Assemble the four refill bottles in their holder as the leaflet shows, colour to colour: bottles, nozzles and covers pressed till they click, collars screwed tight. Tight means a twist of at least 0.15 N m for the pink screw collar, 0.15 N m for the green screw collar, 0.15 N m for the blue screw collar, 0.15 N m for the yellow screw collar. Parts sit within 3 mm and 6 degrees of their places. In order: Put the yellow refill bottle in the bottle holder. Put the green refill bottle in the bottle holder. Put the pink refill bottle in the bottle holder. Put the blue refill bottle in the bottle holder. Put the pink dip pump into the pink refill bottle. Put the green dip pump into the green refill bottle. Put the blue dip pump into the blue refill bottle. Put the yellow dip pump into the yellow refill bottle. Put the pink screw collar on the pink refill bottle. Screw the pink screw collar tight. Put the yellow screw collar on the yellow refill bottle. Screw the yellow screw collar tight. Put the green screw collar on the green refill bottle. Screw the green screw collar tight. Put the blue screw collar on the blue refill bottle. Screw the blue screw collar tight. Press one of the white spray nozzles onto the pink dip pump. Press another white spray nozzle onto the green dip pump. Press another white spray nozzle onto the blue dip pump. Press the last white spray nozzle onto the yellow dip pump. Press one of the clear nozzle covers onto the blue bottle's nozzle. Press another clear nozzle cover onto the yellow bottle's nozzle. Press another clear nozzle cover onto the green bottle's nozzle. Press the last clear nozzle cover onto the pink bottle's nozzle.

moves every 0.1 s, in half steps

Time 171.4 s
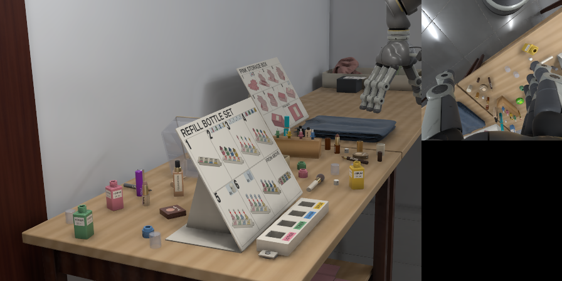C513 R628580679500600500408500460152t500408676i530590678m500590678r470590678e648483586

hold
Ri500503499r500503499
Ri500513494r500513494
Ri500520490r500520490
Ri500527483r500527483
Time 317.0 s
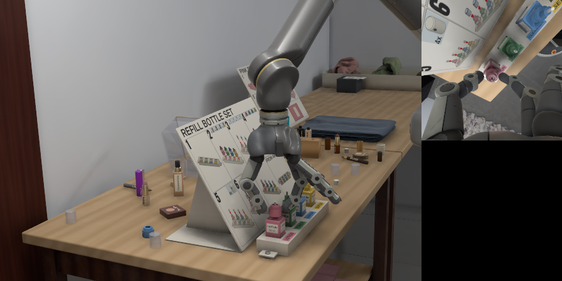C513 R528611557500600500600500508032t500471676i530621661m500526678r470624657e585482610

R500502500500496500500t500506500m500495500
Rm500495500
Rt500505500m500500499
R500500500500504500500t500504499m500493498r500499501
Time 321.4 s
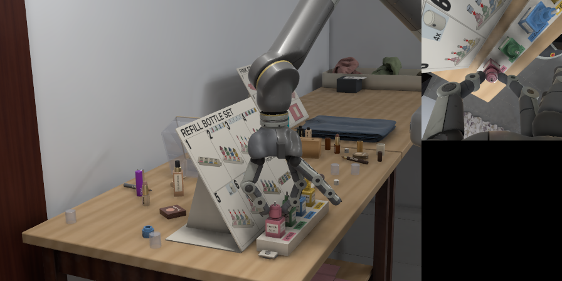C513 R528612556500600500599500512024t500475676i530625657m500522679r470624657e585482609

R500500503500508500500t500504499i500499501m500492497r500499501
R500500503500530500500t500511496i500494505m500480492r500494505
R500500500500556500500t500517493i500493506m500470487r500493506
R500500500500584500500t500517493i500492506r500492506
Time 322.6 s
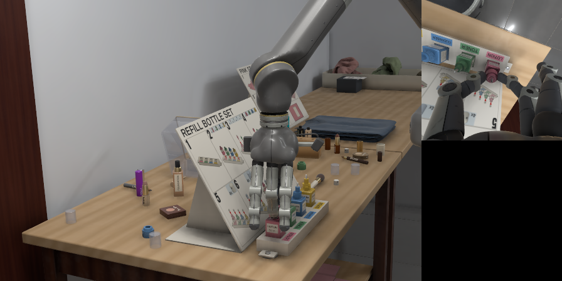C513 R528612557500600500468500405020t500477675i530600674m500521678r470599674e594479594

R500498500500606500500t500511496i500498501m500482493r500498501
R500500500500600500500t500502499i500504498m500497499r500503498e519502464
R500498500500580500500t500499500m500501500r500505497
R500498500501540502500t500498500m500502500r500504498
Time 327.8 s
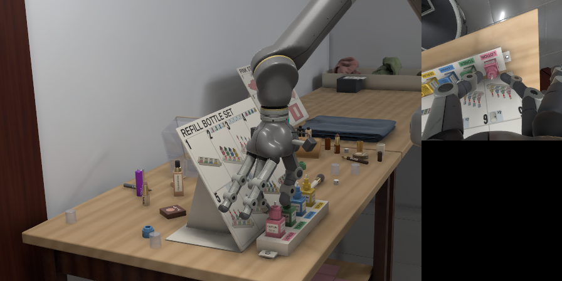C513 R528609557500600500425500433037t500469676i530621660m500529678r470622660e598478589

R500490500500408500500
R500500500500400500500i500501499
R498500501500398500500r500501499
R498500501500398500500
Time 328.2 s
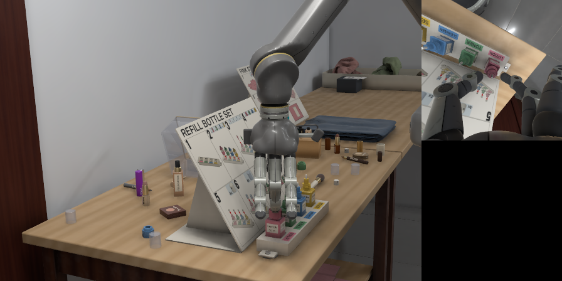C513 R528608557500600500501500400037t500469676i530622659m500529678r470624658e595477595

R500500500500400500500i500503497
R500500500500400500500
R500500500500398500500r500502498e488504523
R500500500500398500500
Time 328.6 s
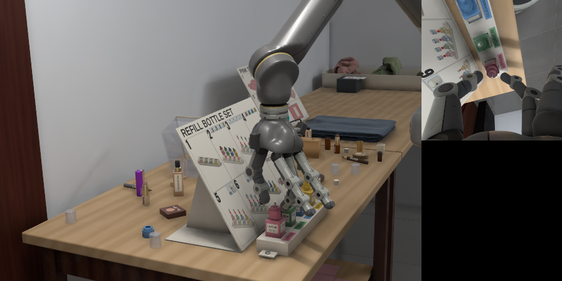C513 R528608557500600500572500431037t500469676i530622659m500529678r470623658e592478601

R502502499500398500500
R501510502500400500500
R500520503500402500500t500503500i500502498m500496500r500502498
R500520500500426500500t500504500m500495500
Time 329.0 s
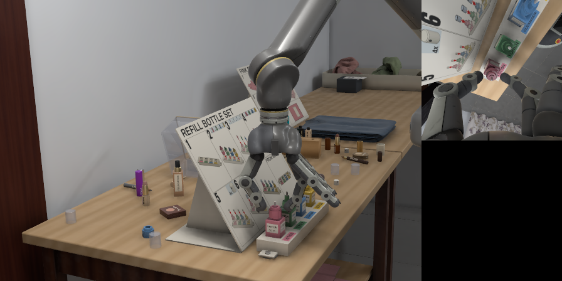C513 R528611557500600500600500499034t500470676i530622659m500528678r470623659e587480607

R500516500500456500500t500504500m500495500
R502508499500480500500t500504500i500503497m500495500
Rt500504500m500495500
R500500500t500504500m500495500
Rt500504501m500499500
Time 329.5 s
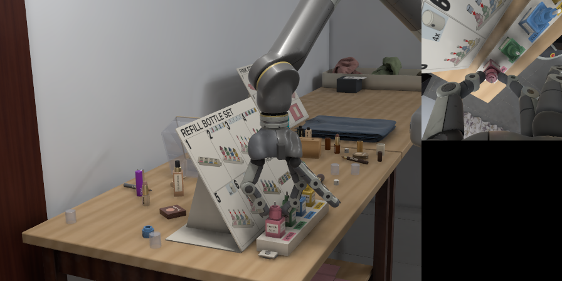C513 R528612557500600500599500513024t500475676i530621660m500522679r470622659e585482609

R500500500500504500500t500503499i500503497m500493498r500502498
R500500500500522500500t500509496i500500499m500482493r500499501
R500500500500544500500t500516493i500497503m500472488r500495504
R500500500500574500500t500517493i500494505m500471487r500492506
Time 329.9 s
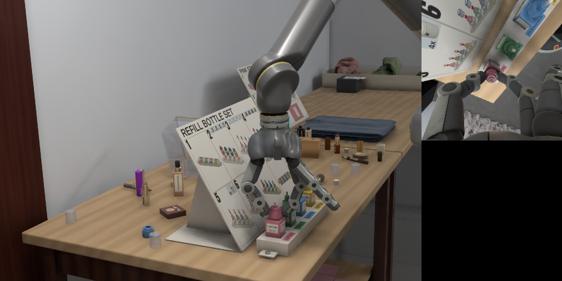C513 R528612557500600500600500495021t500476675i530618663m500521678r470620661e586482607

R500500500500598500500t500518493i500494505m500471487r500491507e519490466
R500500500501606502500i500493505r500492506
R500500500501608502500i500495504r500492505
R498498501500610500500i500496503r500495503
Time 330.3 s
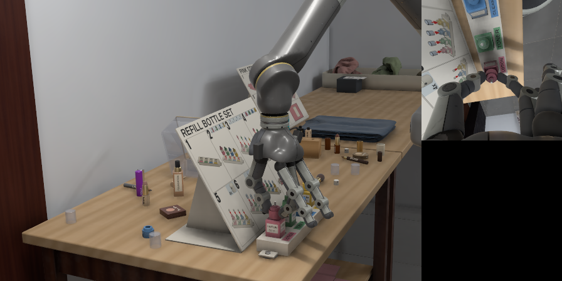C513 R528613557500600500566500425020t500477675i530611668m500520678r470609669e590480600

R498500501500610500500r500496502
R500500500500610500500r500494503
R501498502500610500500
R500500500500610500500r500494503e522500461
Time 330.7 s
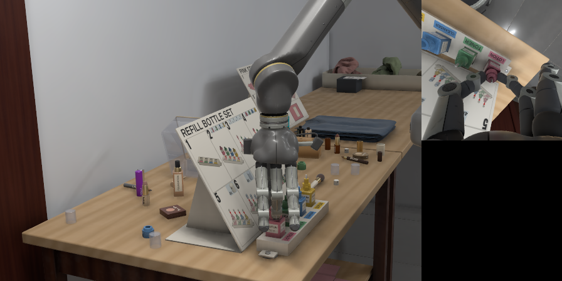C513 R528613557500600500486500401020t500477675i530608670m500520678r470602673e593479594

R500500500501608502500t500514495m500476490r500496502
R500498500501602502500t500505498m500491497r500501500
R501500502500590500500t500499500m500501500r500503498
R501500502500556500500t500498500m500502500
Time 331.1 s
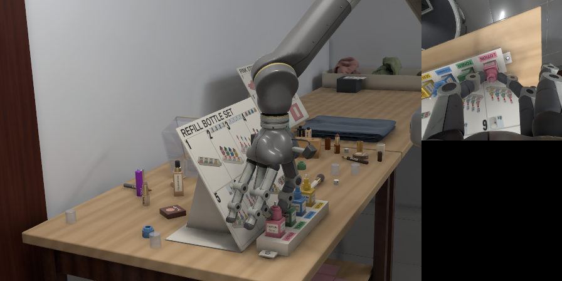C513 R528613557500600500420500440023t500475675i530608670m500521678r470601673e598480586

Rt500497500m500503500
R500500500500502500500t500496500m500503500
Rt500494500i500507495m500507500r500510494
Rt500496500m500506500r500514491
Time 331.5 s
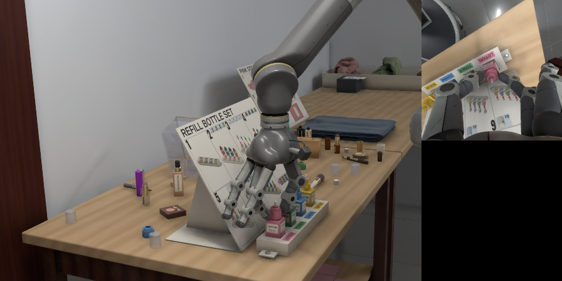C513 R528613557500600500415500447031t500471675i530610669m500526678r470605671e598480585

R500494500500490500500i500506495m500504500r500514490
R500478500500470500500i500506495m500501500r500512491
R501470502500446500500r500508494
R501480502500422500500i500508494r500506496
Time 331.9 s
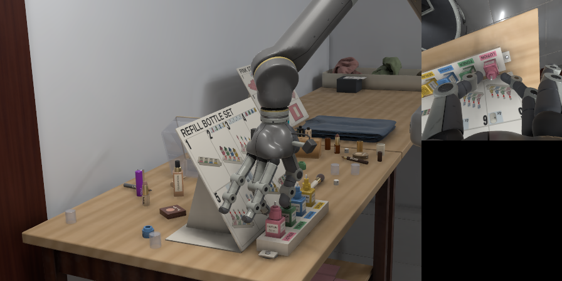C513 R528609557499600500430499429037t500469675i530614666m500530678r470621660e599478588

R498494501502406499500i500505496r500503497
R498500501502398499500i500505496e485500525
R500500500500398500500i500505496r500501499
R503500500500400500500t500499501
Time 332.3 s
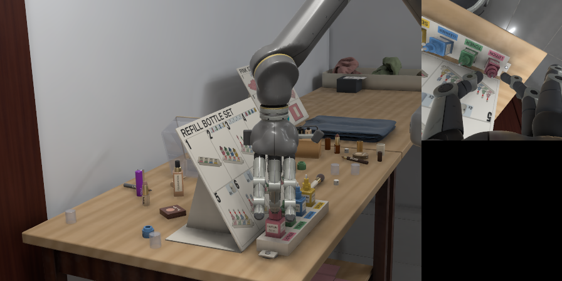C513 R528608557500600500499500400037t500469675i530619662m500530678r470624657e595477595

R500500500500400500500i500505495
R500500500500398500500i500504496
R500500500500398500500i500504496e485504525
R501500502500398500500i500503497
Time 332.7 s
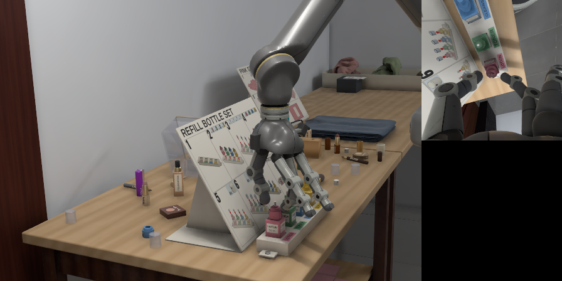C513 R528608557500600500571500429038t500468676i530620661m500530678r470625657e592478601

R500504500500400500500
R498514501500400500500
R498520501500410500500t500506500i500505495m500494500
R500520500500438500500
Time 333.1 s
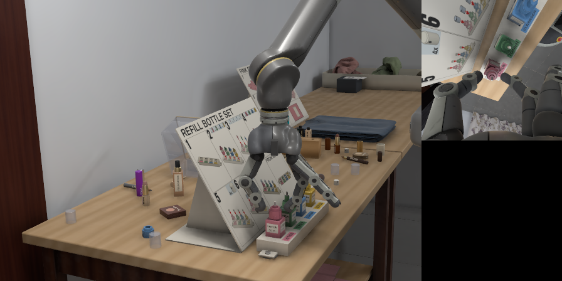C513 R528611557500600500600500497036t500469676i530619662m500529678r470625657e587480607

R502514499500466500500t500506500m500494500
R502506499500486500500t500506500m500494500
Rt500506500m500494500
Rt500506500m500499500
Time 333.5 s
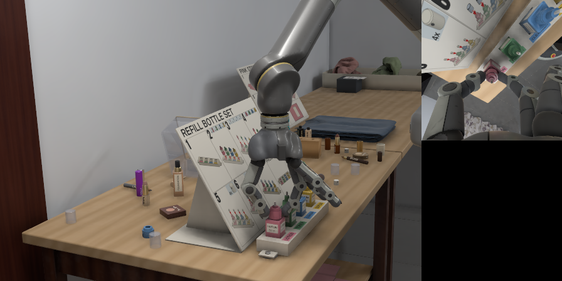C513 R528613557500600500599500513023t500476677i530619662m500522679r470625657e585482608

Rt500508497i500504496m500488495r500498502
Rt500516493i500501499m500474489r500493506
Rt500524489i500497502m500462481r500493506
R501500502t500524489i500495504r500492506
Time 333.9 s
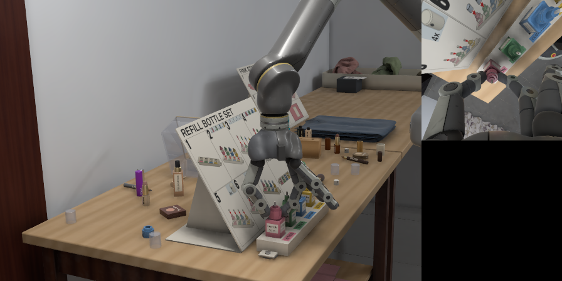C513 R528613557500600500599500513020t500478676i530614666m500521678r470619662e585482608

Rt500524489i500495504m500463481r500492506
Ri500497502r500492506
Ri500498502r500492505
Ri500498501r500492505
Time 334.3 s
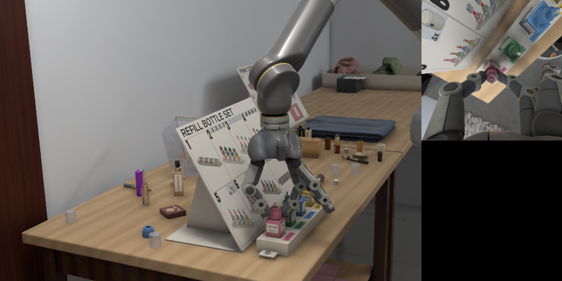C513 R528613557500600500599500513020t500478676i530610669m500521678r470608669e585482608

R501498502500502500500r500492505
R501498502500520500500r500492505e507496489
R501500502500542500500r500492504
R501500502500570500500
